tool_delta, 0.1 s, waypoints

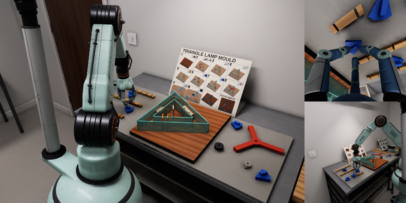R -171 682 1137, 0 100 0, 14 0 99, 26, tips 0 -21 146, 18 10 146, -18 10 146. Base. Camera 756, -2 52 86, 100 5 0

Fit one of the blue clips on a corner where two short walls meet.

R498500521500500500501t500500500i500500500m500500500 B500500500
